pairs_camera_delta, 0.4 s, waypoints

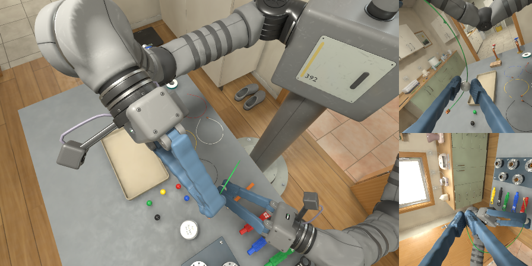R 15 95 294, 56 80 20, -43 7 90, 0. L 57 134 499, -84 -43 33, 45 -23 86, 19. Camera 815, 3 -46 -89

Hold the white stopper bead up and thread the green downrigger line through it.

R: position x=+7 y=-34 z=-28 rotation rx=-0.7 ry=+1.8 rz=+4.1 | L: position x=+0 y=+0 z=+0 rotation rx=-13.6 ry=-5.2 rz=+8.0 grip=-3
